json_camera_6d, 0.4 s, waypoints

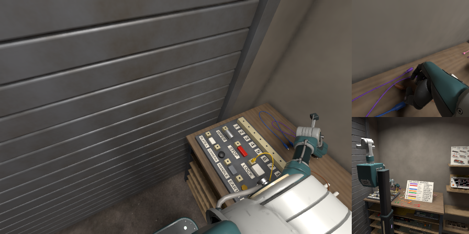R 674 151 775, 17 27 95, 90 34 -26, 11, tips 17 28 106, 17 66 108, 6 43 74, -10 40 66, -22 39 60. Base. Head -25 52. Camera 1593, 0 -62 -79
{"arm": {"position": [0.674, 0.151, 0.775], "rotation": [0.397, -0.899, 0.186, 0.902, 0.345, -0.262], "gripper": 0.011, "thumb": [0.017, 0.028, 0.106], "index": [0.017, 0.066, 0.108], "middle": [0.006, 0.043, 0.074], "ring": [-0.010, 0.040, 0.066], "little": [-0.022, 0.039, 0.060]}, "base": [0.000, 0.000, 0.000], "head": [-0.437, 0.906]}

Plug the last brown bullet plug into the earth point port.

{"arm": {"position": [0.676, 0.152, 0.822], "rotation": [0.345, -0.937, 0.048, 0.912, 0.323, -0.252], "gripper": 0.012, "thumb": [0.017, 0.028, 0.106], "index": [0.017, 0.066, 0.108], "middle": [0.006, 0.043, 0.074], "ring": [-0.010, 0.040, 0.066], "little": [-0.021, 0.040, 0.060]}, "base": [0.000, 0.000, 0.000], "head": [-0.436, 0.906]}
